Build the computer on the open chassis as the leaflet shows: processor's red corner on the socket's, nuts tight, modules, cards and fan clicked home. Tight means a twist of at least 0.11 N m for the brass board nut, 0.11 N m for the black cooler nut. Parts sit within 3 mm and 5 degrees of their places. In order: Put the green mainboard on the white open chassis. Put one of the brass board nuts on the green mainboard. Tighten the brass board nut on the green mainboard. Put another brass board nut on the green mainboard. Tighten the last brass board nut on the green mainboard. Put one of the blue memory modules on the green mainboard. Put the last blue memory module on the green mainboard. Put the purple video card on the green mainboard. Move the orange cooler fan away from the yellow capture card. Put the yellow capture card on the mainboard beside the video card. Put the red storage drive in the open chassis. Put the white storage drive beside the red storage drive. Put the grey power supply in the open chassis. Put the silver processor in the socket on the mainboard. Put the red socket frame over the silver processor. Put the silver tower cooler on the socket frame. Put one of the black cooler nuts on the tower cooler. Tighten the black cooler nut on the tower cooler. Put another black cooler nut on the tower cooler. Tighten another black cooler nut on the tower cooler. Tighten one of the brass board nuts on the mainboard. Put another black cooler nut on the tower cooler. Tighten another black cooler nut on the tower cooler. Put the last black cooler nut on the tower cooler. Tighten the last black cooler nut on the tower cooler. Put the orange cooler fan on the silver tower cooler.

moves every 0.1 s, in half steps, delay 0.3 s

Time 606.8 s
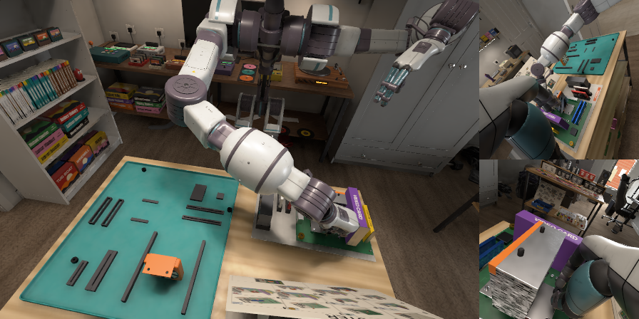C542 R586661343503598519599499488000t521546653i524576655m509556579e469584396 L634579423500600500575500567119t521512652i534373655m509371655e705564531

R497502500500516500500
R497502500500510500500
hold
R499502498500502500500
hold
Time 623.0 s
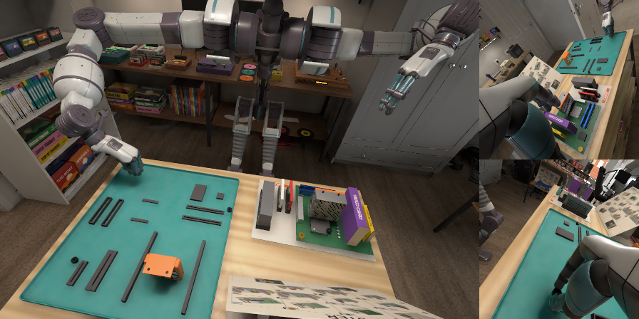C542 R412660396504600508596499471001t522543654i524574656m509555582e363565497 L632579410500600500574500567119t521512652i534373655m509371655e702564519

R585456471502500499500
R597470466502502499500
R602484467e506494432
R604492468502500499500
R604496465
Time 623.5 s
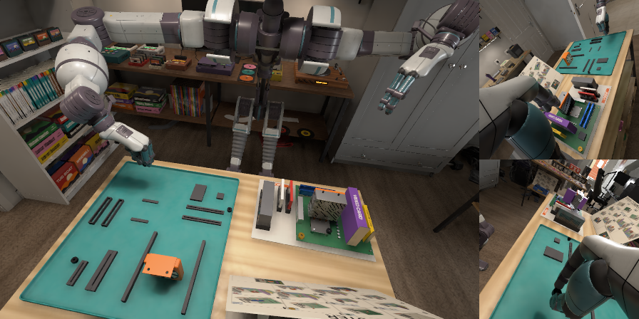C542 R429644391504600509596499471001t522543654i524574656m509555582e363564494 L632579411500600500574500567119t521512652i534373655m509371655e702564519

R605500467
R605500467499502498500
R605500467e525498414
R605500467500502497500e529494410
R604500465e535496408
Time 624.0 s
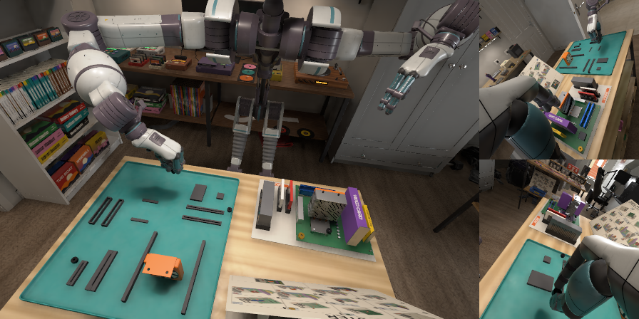C542 R457642382503599510596500470001t522543654i524574656m509555582e366564473 L632579410500600500574500567119t521512652i534373655m509371655e702564519

R604502465
R604500465
R604500465500502500500e549498409
R604502468e555494410
R605500467e560496413
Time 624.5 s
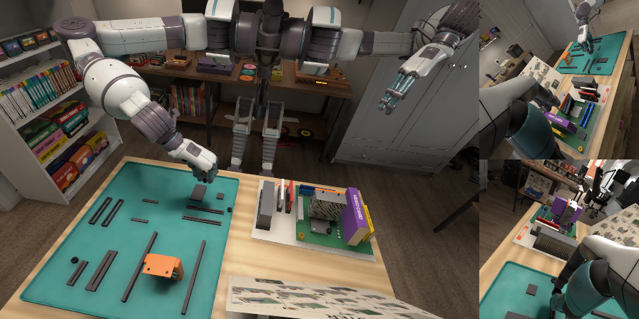C542 R488642372504599511595499469001t522543654i524574656m509555582e377564443 L632579410500600500574500567119t521512652i534373655m509371655e702564519

R604500465e564496415
R605500464499502498500e570500418
R604502465500502497500e571500423
R604498465e576496426
R604502465e582500429
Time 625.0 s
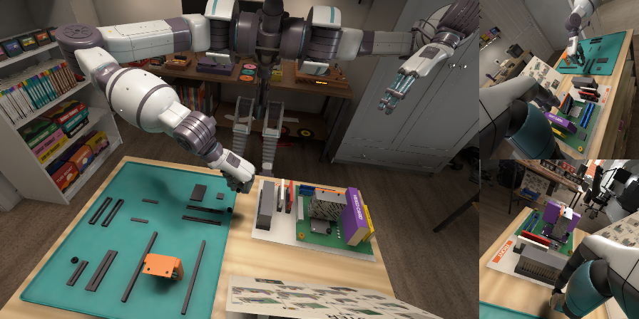C542 R514642364504599512595500469001t522543654i524574656m509555582e390562423 L632579411500600500574500567119t521512652i534373655m509371655e702564519

R605498464499502498500e585500434
R604502465e586502438
R604502465e587504443
R603502464e591504447
R598504465499502498500e589506454
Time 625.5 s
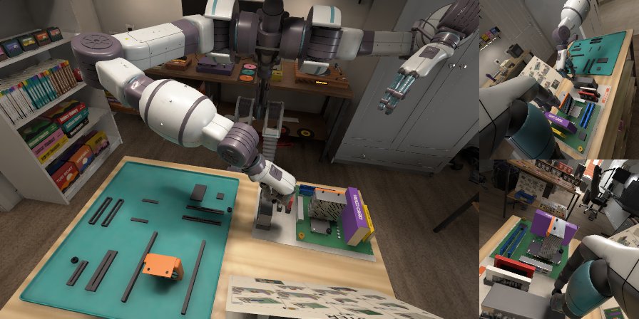C542 R542642355505599513595500468001t522543654i524574656m509555582e412562403 L632579410500600500574500567119t521512652i534373655m509371655e702564519

R591508468e583510462
R576518476e572514471
R556526479e556518479
R531538487e535524489
R510550494500500500500e517530496
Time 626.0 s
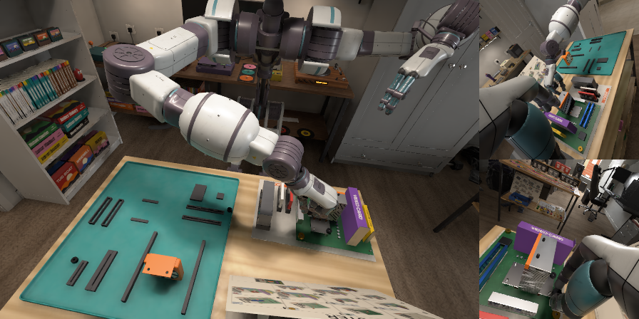C542 R570644346505599513594500467001t522543654i524574656m509555582e440565388 L632579410500600500574500567119t521512652i534373655m509371655e702564519

R499546496e506526501
R497538500
R499520498
R500508500
hold
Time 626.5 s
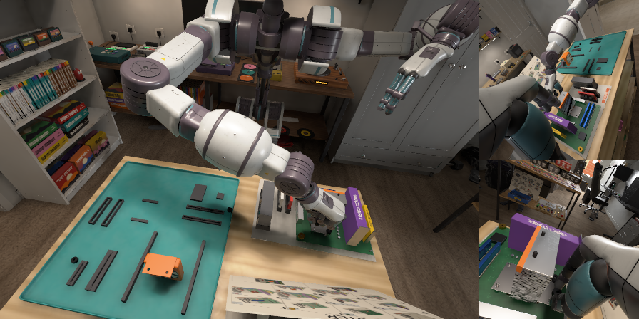C542 R574655345505599514594500467001t522543654i524574656m509555582e446570386 L632579410500600500574500567119t521512652i534373655m509371655e702564519

hold
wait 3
R499500498
hold
hold
hold
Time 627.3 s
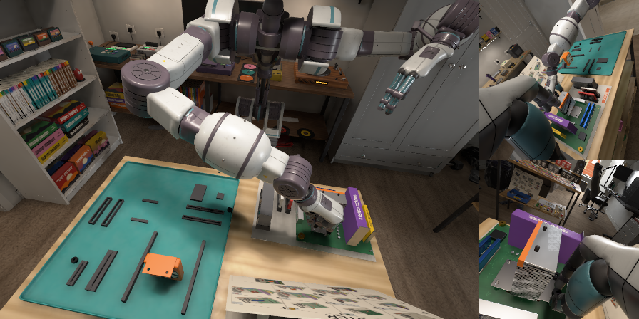C542 R574656344505599513594500467001t522543654i524574656m509555582e446572386 L632579410500600500574500567119t521512652i534373655m509371655e702564519

R500502500
R501508502
R501512502500502500500
R500512503
R498510501
R500512500
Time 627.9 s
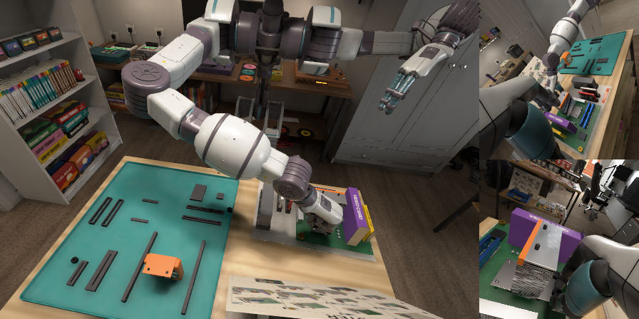C542 R574658344505599513594500466001t522543654i524574656m509555582e446573387 L632579411500600500574500567119t521512652i534373655m509371655e702564519

R500510500
R500508500
hold
hold
hold
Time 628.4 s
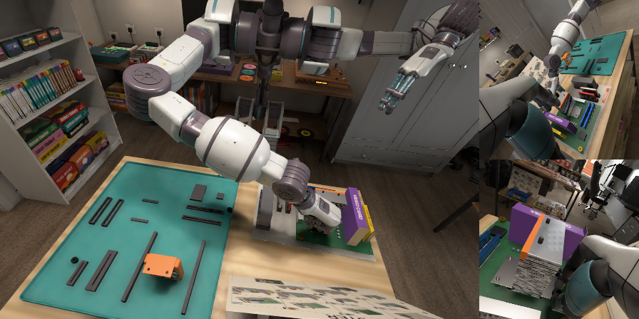C542 R574660345505599513594500466001t521543654i524574656m509555582e446574387 L632579410500600500574500567119t521512652i534373655m509371655e702564519

Rt502506499
R495500494501496502500t501503499i500497499
R490500488504492502500t499500500i500501500
R477500485504490502500t499499500
R464500485504490502500t499498500e487506506
R456500495505492503500t500498500i500498499
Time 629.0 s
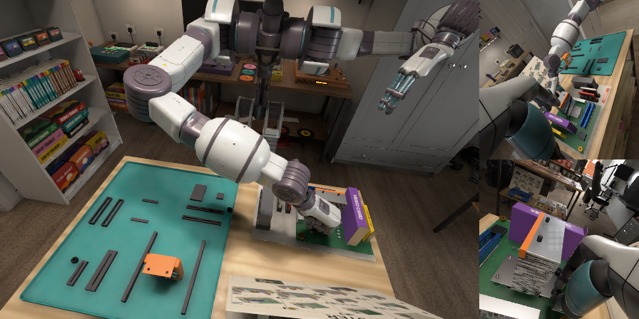C542 R574660344505599514595500468002t523543654i524575656m509555582e446575387 L632579411500600500574500567119t521512652i534373655m509371655e702564519

R457496505505492503500t500497500i500497499
R465496511505490503500t500495500i500503499m500500501
R476496509504490502500t500492500i499507500m500500503
R490500503505490503500t500490500i499509500
R497502500505490503500t500489500i499510500m500497506
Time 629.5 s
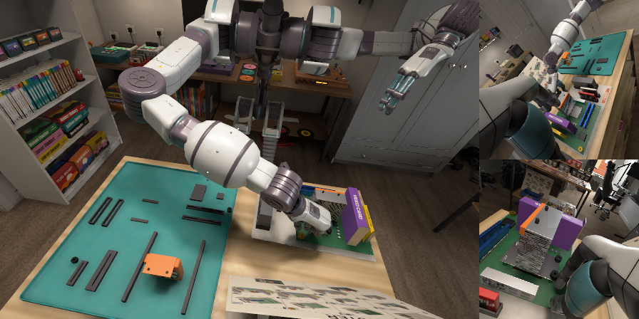C542 R564660343501598518597503476005t521540654i523577655m509555582e442577388 L632579410500600500574500567119t521512652i534373655m509371655e702564519

R499500511t500489500i499510500m500498505
R496500527i499508499m500499505
R503498531m500502505e490488501
R513498528e502488496
R524500514e513494494
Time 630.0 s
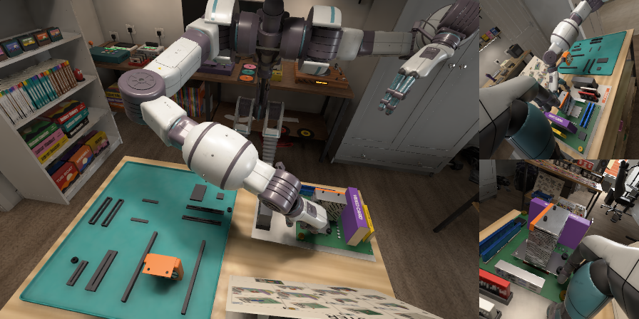C542 R562660346498598522598506483025t521526654i522590655m509552589e441579389 L632579410500600500574500567119t521512652i534373655m509371655e702564519

R530500498
R524500488
R516502484
R508500478i498504501
R502502477
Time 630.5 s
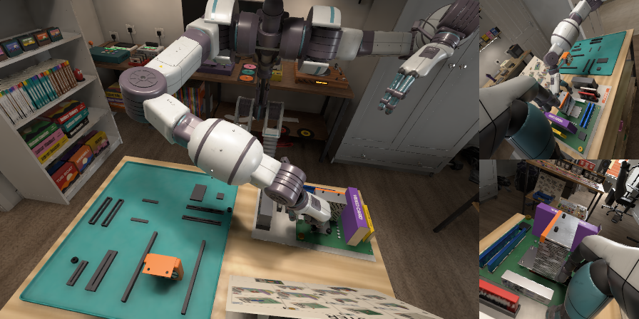C542 R567660350498598522598506484029t521523654i523590654m509554593e443577388 L632579411500600500574500567119t521512652i534373655m509371655e702564519

R495502478
R489504481
R483504486i499496500
R478504490i499494500
R473502496i500491499
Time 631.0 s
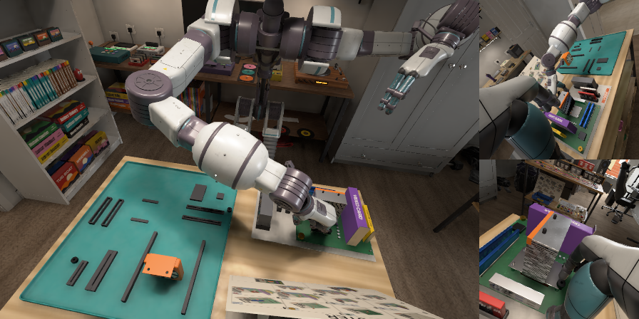C542 R569659346498598522599505484033t521523654i521598655m509554593e447579387 L632579411500600500574500567119t521512652i534373655m509371655e702564519

R471502503i500489499e480492507
R473502517i501486499
R482502531i501486499
R500504537i500492499
R513500528i500501500
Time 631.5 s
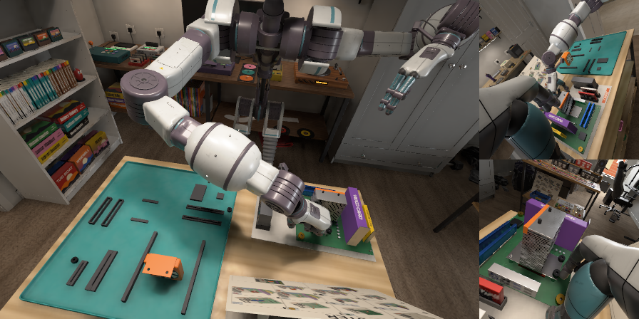C542 R563659343499598521598505482032t521523654i521597655m509554593e443579388 L632579410500600500574500567119t521512652i534373655m509371655e702564519

R523500515i499505500
R528502500
R524502488
R516500484i499503500e521498490
R507500481i499505501
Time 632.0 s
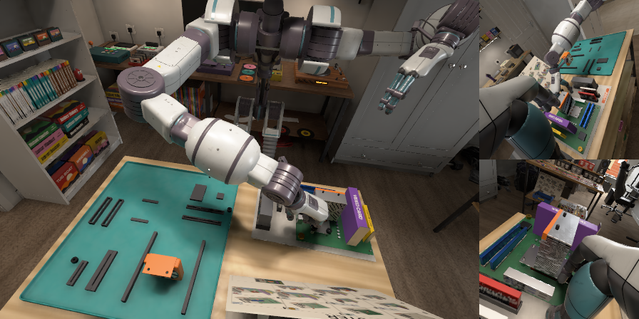C542 R565660350498598521598506483029t521523654i522591654m509554593e441578389 L632579411500600500574500567119t521512652i534373655m509371655e702564519

R501500476i498506501
R495500473i497507501
R488504476
R483504483i498498499
R478502490i499495499
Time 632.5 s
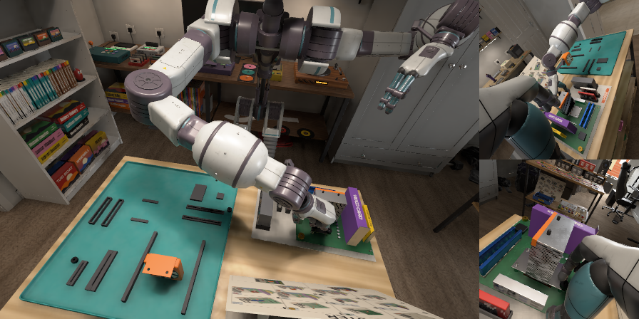C542 R569659347498598522599505484032t521523654i522596655m509554593e446579387 L632579411500600499574500567119t521512652i534373655m509371655e702564519

R475500498i500492499
R473500505i500489499
R474500516i501486499
R480502529i501484499e478490508
R498504538i501489499
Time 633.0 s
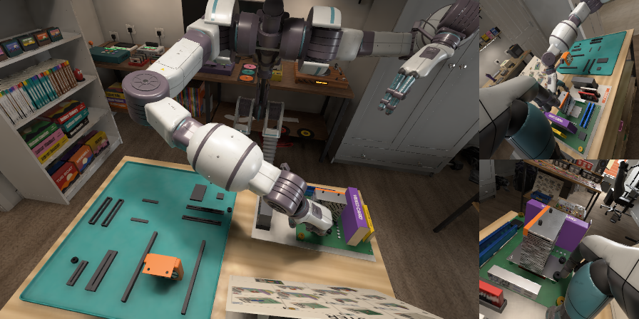C542 R565659343499598521598505483036t521523654i520604655m509554593e444579388 L632579410500600500574500567119t521512652i534373655m509371655e702564519

R513500531i500499500
R524502516i499504501
R528500500i499505501
R524500488
R516500484
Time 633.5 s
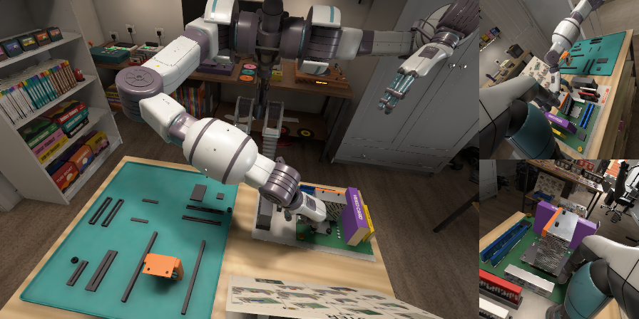C542 R563660350498598521598505483028t521523654i522588654m509554593e440578389 L632579411500600500574500567119t521512652i534373655m509371655e702564519

R507500481i499505500
R502502477
R495504475i497505500e506496498
R488506476
R483504483
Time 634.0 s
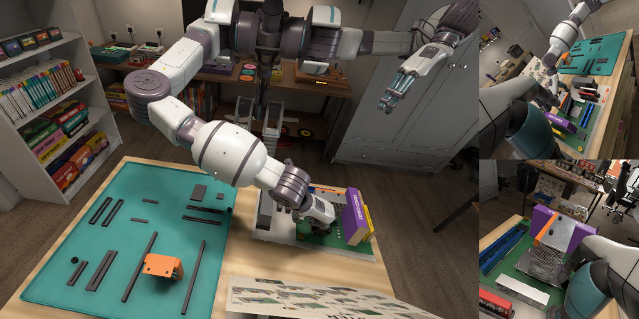C542 R569659348498598522599505484030t521523654i523592655m509554593e446579388 L632579411500600500574500567119t521512652i534373655m509371655e702564519

R480504491i499495500
R473502496i500493500
R471502503i500490500
R474504516i501487499
R479506528i501485499
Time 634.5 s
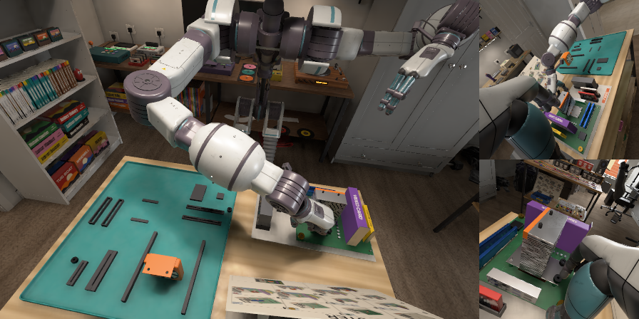C542 R566659344499598521598505483035t521523654i520602655m509554593e446579387 L632579410500600500574500567119t521512652i534373655m509371655e702564519

R489506527i501488499
Ri500497500
Ri499503500
Ri499505500
hold
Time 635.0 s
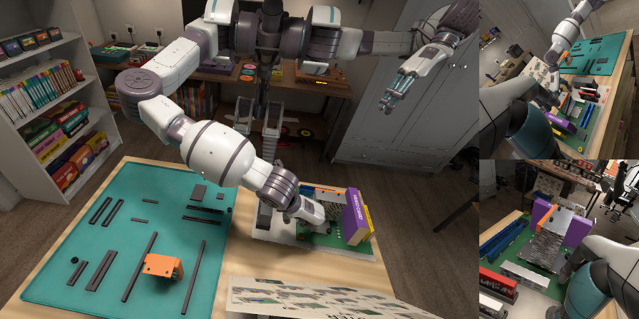C542 R561659347499598521598505483028t521523654i522588654m509554593e440578390 L632579411500600500574500567119t521512652i534373655m509371655e702564519

R497500500
hold
R497500500
hold
hold
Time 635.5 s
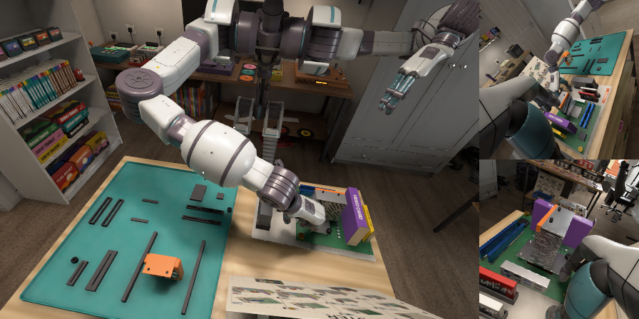C542 R561660347498598521598506483030t521523654i522593654m509554593e440579389 L632579410500600500574500567119t521512652i534373655m509371655e702564519

R500500500
hold
R505500506
R514500517e505492496
R523500518e510490494
R528500508
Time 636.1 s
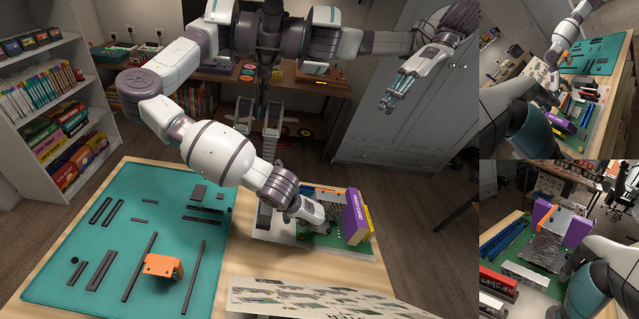C542 R561660347498598521598506483030t521523654i522593654m509554593e440579390 L632579410500600500574500567119t521512652i534373655m509371655e702564519

R527500495
R521500488
R513500481i499504501
R506500476i498506501
R499504474i497507501
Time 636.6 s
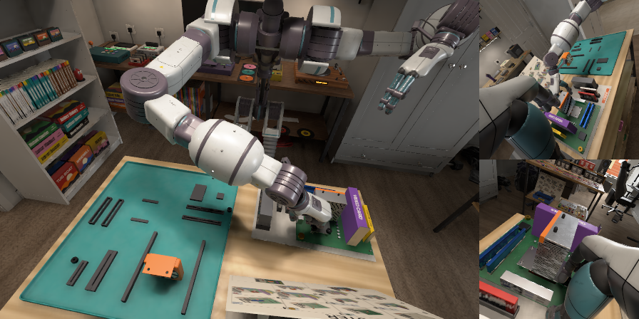C542 R567660350498598522598506484028t521523654i522589654m509554593e443578388 L632579411500600500574500567119t521512652i534373655m509371655e702564519

R492508478
R486508483i498502500
R481506487i499499500
R476504494i500496500
R473504499i500493500e483492504
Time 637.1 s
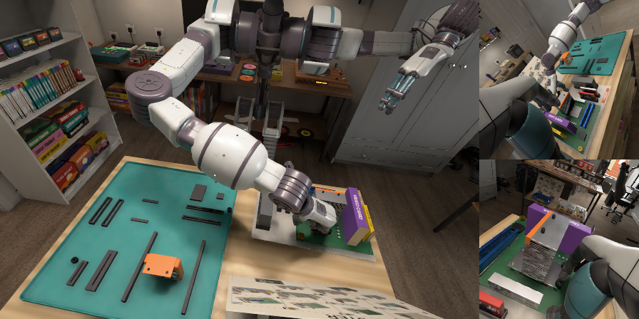C542 R568659345499598521599505484033t521523654i521598655m509554593e446579387 L632579411500600500574500567119t521512652i534373655m509371655e702564519

R474504509i500490500
R477504522i501488499
R487506534i501488499
R506504539i500492499
R519500523i500500499
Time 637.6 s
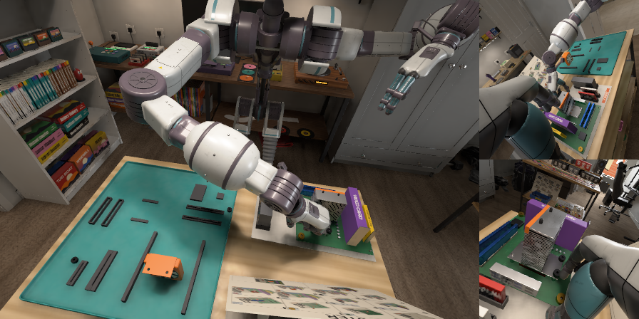C542 R563659344499598521598505482033t521523654i521599655m509554593e443578388 L632579410500600500574500567119t521512652i534373655m509371655e702564519

R529500507i499503500
R526502494
R520500486
R510500481i499504501e518498493
R506500476i498508501e515496496
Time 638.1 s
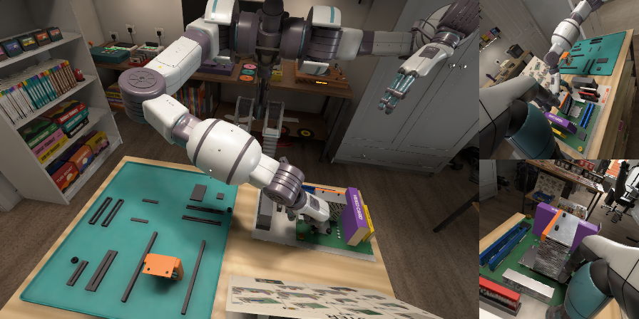C542 R566660350498598521598506483029t521523654i522590654m509554593e442578389 L632579411500600500574500567119t521512652i534373655m509371655e702564519

R501502473i497510501
R494504471i496512501
R486510477i496508500
R481510487
R476506494i499501500
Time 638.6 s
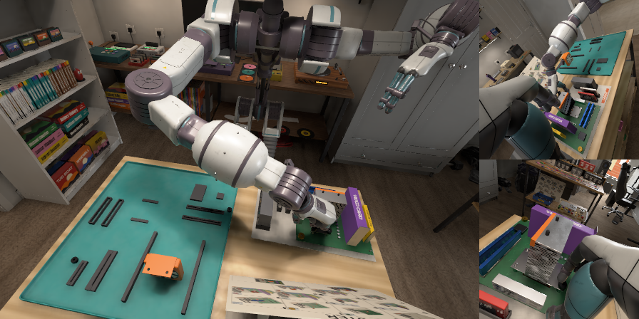C542 R569659346498598521599505484030t521523654i523593655m509554593e446578387 L632579411500600500574500567119t521512652i534373655m509371655e702564519

R474502501i499496500
R474502509i500492500
R477502522i500488500
R489504533i501485500e483490504
R503508541i501482499
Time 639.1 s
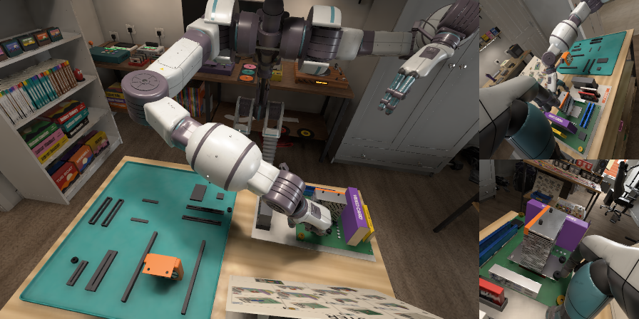C542 R564659344499598521598505483037t521523654i520606655m509554593e444579388 L632579410500600500574500567119t521512652i534373655m509371655e702564519

R517508543i502478499
R525510534i503474498
R519512507i503474498
R515508487i502483497
R512502480i499504501
